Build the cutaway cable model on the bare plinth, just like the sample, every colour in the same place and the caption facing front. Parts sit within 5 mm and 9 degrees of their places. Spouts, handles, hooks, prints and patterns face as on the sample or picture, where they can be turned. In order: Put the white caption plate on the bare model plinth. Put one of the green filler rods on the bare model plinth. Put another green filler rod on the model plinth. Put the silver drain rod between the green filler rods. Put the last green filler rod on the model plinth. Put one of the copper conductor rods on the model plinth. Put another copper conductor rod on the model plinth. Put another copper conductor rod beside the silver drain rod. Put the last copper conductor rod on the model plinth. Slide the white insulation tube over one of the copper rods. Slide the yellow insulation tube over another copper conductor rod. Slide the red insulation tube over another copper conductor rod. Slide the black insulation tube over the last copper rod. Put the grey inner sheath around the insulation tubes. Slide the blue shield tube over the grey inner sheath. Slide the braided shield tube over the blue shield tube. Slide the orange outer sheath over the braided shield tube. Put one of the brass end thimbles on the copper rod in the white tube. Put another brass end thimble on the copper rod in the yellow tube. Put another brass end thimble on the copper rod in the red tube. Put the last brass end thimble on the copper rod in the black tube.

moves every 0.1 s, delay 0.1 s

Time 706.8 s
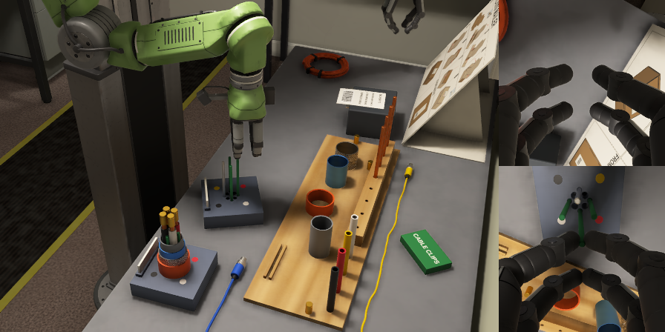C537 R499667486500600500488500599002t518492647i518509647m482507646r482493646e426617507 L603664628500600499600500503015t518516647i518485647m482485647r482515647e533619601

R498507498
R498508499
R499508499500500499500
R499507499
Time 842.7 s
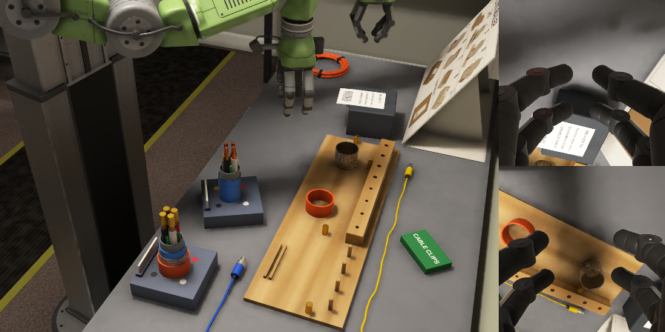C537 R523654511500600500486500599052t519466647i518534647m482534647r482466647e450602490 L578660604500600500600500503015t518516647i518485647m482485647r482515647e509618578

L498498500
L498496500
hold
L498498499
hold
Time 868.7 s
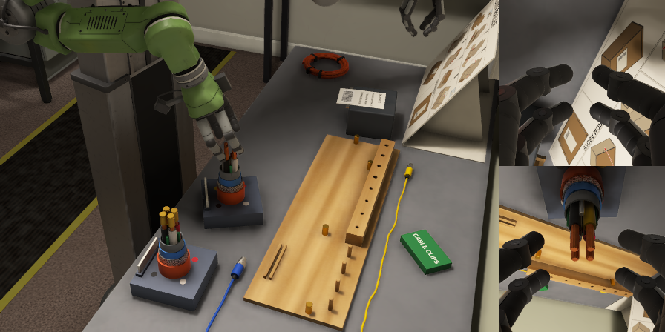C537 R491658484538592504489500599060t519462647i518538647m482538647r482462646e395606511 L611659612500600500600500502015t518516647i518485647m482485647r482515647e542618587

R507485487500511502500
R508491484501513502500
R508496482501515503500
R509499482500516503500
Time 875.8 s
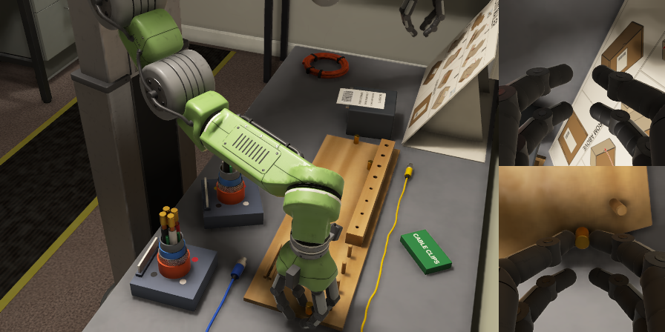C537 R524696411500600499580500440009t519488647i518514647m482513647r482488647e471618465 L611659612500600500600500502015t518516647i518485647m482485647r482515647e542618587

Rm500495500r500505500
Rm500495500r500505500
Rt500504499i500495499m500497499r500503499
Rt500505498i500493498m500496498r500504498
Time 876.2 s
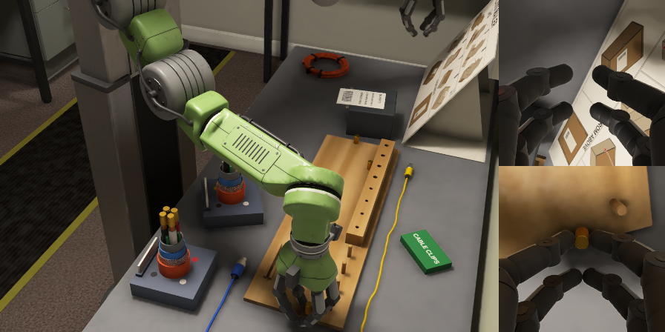C537 R524696411500600499580500440010t519487647i518514647m482508647r482492647e471618465 L611659612500600500600500502015t518516647i518485647m482485647r482515647e542618587

Rt500506498i500492498m500496497
R499497500m500496498r500504498
R499494500
R498488501
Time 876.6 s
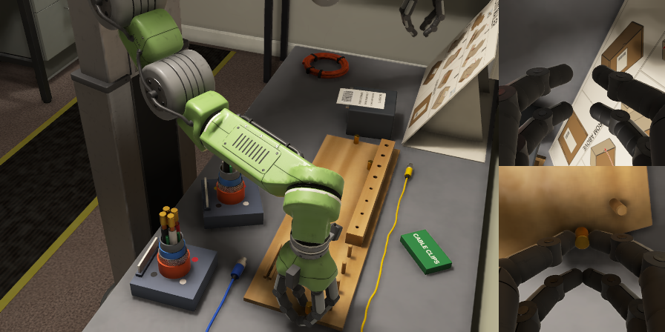C537 R524695411500600499580500440008t519489647i518513647m482507646r482494646e471618465 L611659612500600500600500502015t518516647i518485647m482485647r482515647e542618587

R497481504501498500500e496502504
R495477509501494500500
R492478516500489500500
R490480522500485500500
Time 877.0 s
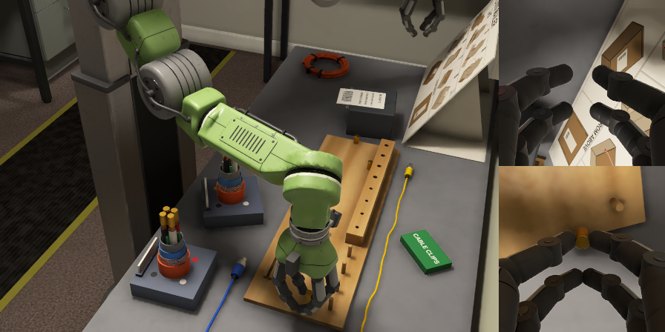C537 R523688413500600500583500444008t519489647i518513647m482507646r482494646e469619468 L611659612500600500600500502015t518516647i518485647m482485647r482515647e542619587

R488482526501482500500
R488483527501481500500
R488484528500480500500
R488483529500480501500
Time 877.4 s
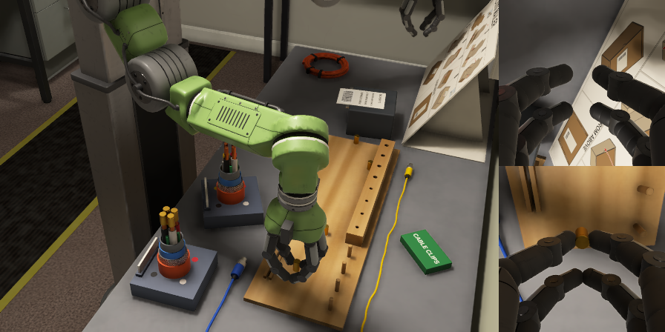C537 R520681422500600500592499462008t519489647i518513647m482507646r482494646e462620476 L611659612500600500600500502015t518516647i518485647m482485647r482515647e542619587

R487483529501481501500
R488483529501481500500
R488483529501480500500
R487483529501480501500
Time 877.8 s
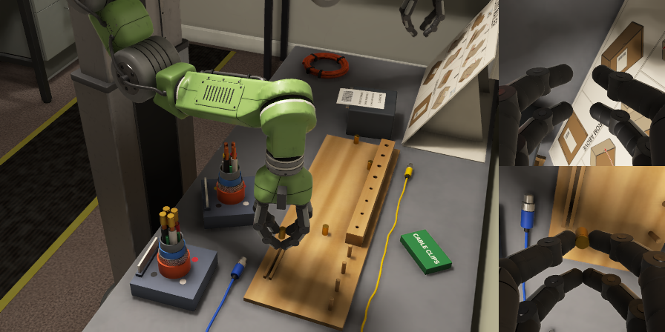C537 R515674434500600499599500489008t519489647i518513647m482507646r482494646e454620484 L611659612500600500600500502015t518516647i518485647m482485647r482515647e542619587

R487483530501480501500
R488483530501481500500e483499512 Le500499500
R488483530501481500500
R487483530501480500500
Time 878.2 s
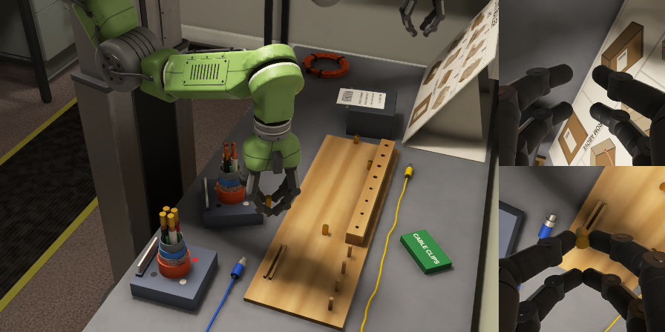C537 R510666448500600499598500521008t519489647i518513647m482507646r482494646e447619490 L611659612500600500600500502015t518516647i518485647m482485647r482515647e542619587

R487484531501480501500
R487483531501481501500
R488483531501481500500
R488484530501481500500
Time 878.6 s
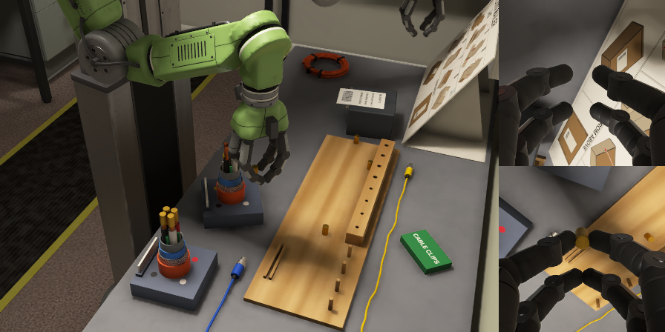C537 R505659459500600500589500545008t519489647i518513647m482507646r482494646e438617494 L611659612500600500600500502015t518516647i518485647m482485647r482515647e542619586

R488485530501481500500
R488489527500483500500
R490494523501485500500
R492499518501489501500
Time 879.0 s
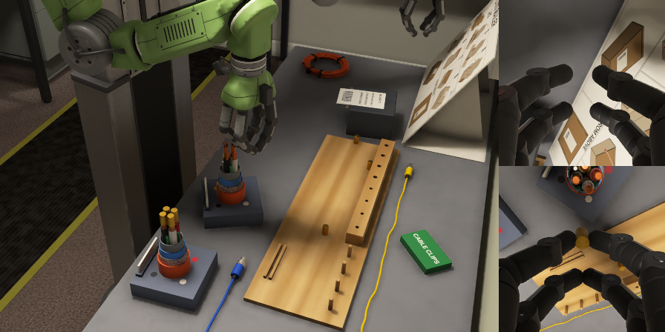C537 R500652473501600499572500569008t519489647i518513647m482507646r482494646e430613495 L611659612500600500600500502015t518516647i518485647m482485647r482515647e542619586

R494503513501492501500
R495504508500495500500
R497503504
R498501501501499500500
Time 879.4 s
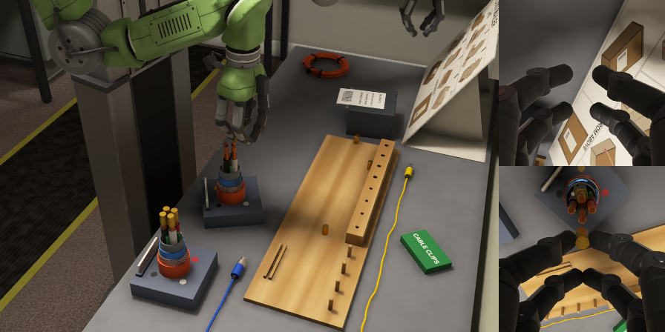C537 R498653479500600500562501578008t519489647i518513647m482507646r482494646e426613494 L611659612500600500600500502015t518516647i518485647m482485647r482515647e542619587

hold
hold
R499500500
hold
R498502500
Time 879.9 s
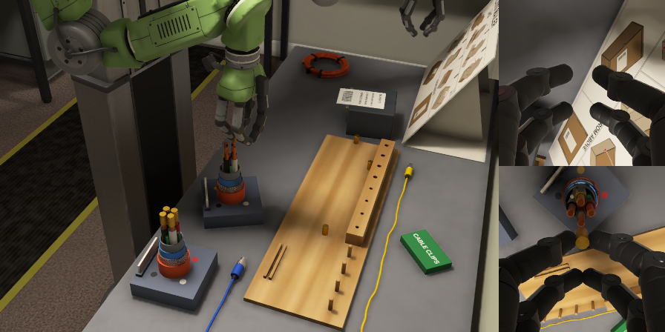C537 R498653480500600500562500579008t519489647i518513647m482507646r482494646e426613494 L611659612500600500600500502015t518516647i518485647m482485647r482515647e542619587

R497505501
R496507501
R497508501
R498507500500500499500
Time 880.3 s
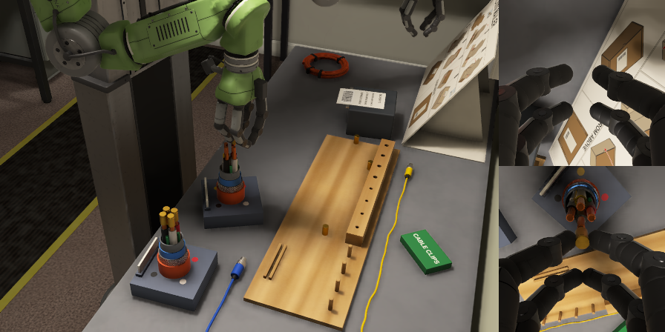C537 R497655480500600500562500579008t519489647i518513647m482507646r482494646e425614494 L611659612500600500600500502015t518516647i518485647m482485647r482515647e542619587

R498506500
R499506499
R500506499
R500506499
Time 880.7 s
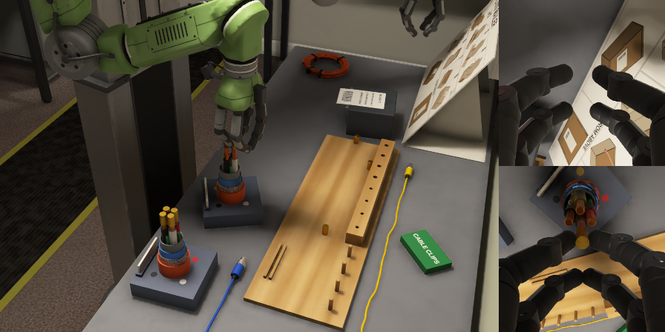C537 R497658480500600500562500579008t519489647i518513647m482507646r482494646e424615494 L611659612500600500600500502015t518516647i518485647m482485647r482515647e542619587

R499506499
R498506500
R499505500
R499504499
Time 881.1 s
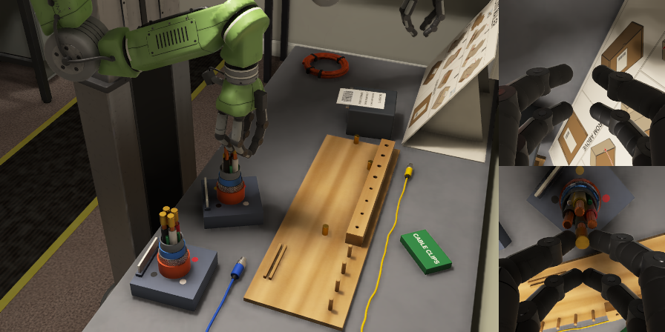C537 R498661480500600500562500579008t519489647i518513647m482507646r482494646e424616494 L611659612500600500600500502015t518516647i518485647m482485647r482515647e542619587

hold
hold
hold
Rt500502499i500496498m500498499r500502499
Rt500501500i500499500m500499500r500501500
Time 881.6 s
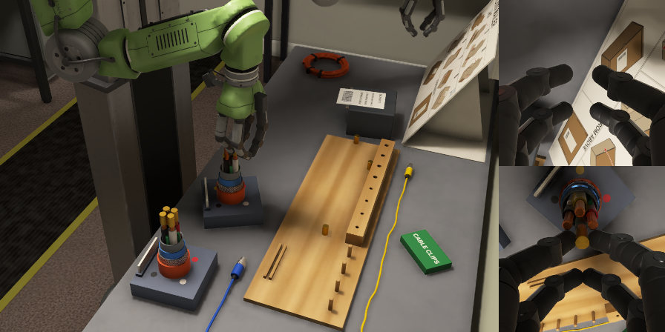C537 R498662480500600500562500579008t519489647i518513647m482507646r482494646e424617494 L611659612500600500600500502015t518516647i518485647m482485647r482515647e542619587

Rt500499500i500501500m500501500r500499500
Rt500498500i500502500m500502500r500498500
Rt500498500i500502500m500503500r500497500
Rt500497500i500503500m500503500r500497500
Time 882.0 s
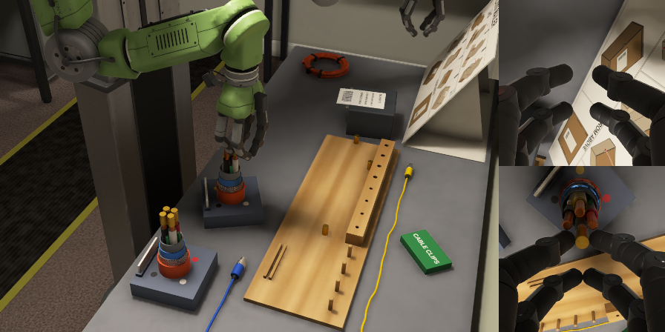C537 R498662480500600500562500579011t519487647i518514647m482508646r482493646e424617494 L611659612500600500600500502015t518516647i518485647m482485647r482515647e542619587

Rt500492500i500508500m500510500r500489500
Rt500494499i500505499m500510500
Rr500491500
hold
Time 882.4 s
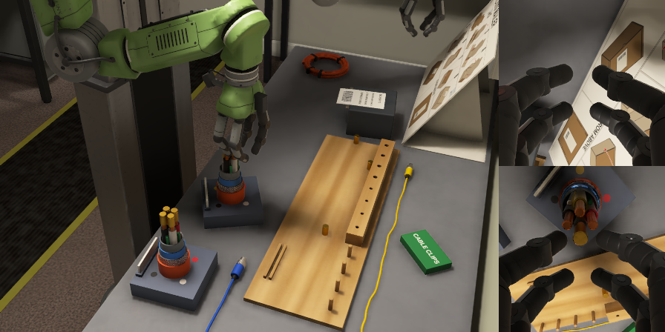C537 R498662480500600500562500579023t519480647i518520647m482517646r482483646e424617494 L611659612500600500600500502015t518516647i518485647m482485647r482515647e542619587

hold
hold
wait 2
R498497500
R498493500
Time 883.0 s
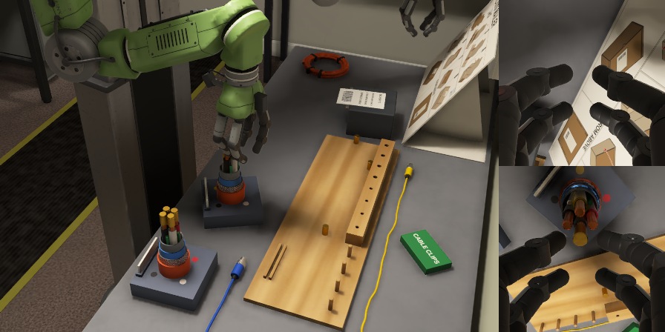C537 R498662480500600500562500579024t519480646i518520646m482520646r482480646e424617494 L611659612500600500600500502015t518516647i518485647m482485647r482515647e542619587

R500487500500502500500
R501482501500504500500
R504482502500507500500
R508487503500511500500
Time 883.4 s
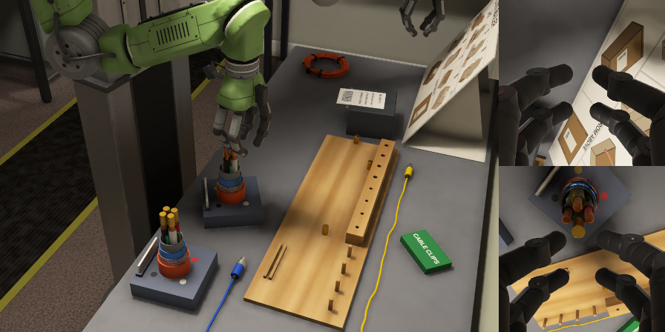C537 R498657480500600500564500577024t519480646i518520646m482520646r482480646e425614494 L611659612500600500600500502015t518516647i518485647m482485647r482515647e542619587

R511493504500515500500
R512498505500517500500
R513501505500519500500
R513504505500519500500
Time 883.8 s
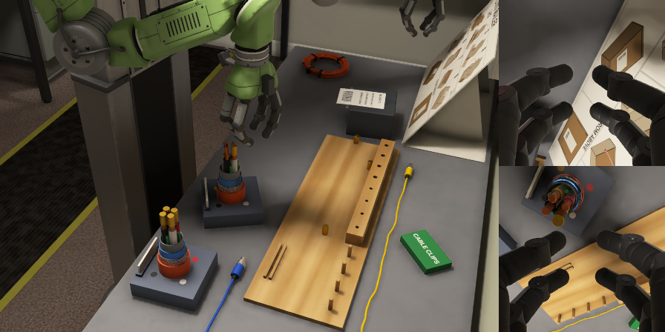C537 R502653482500600500576500565024t519480646i518520646m482520646r482480646e429612492 L611659612500600500600500502015t518516647i518485647m482485647r482515647e542619587

R513506506500519499500
R513507506500519499500
R513507507500519499500
R513507507500519500500
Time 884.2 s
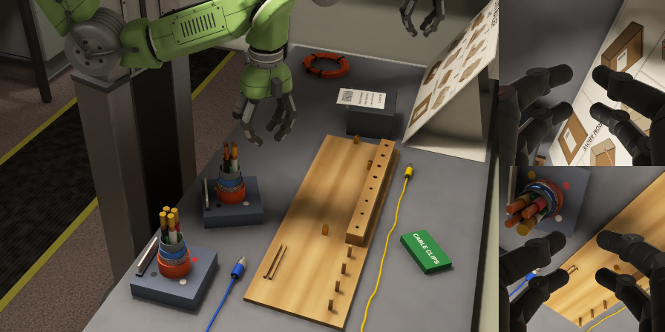C537 R509656485500600500592500538024t519480646i518520646m482520646r482480646e434611491 L611659612500600500600500502015t518516647i518485647m482485647r482515647e542619586

R513507507500519500500
R513507506500519499500
R513507507500519499500
R512507508500519499500
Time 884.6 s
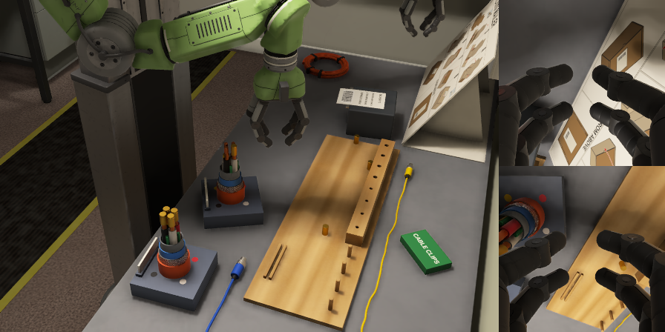C537 R515659488499600499599501511024t519480646i518520646m482520646r482480646e440611490 L611659612500600500600500502015t518516647i518485647m482485647r482515647e542619586

R512507508500519499500
R513507508500519499500
R513507508501519499500e514503500
R513507508501519499500e514503501
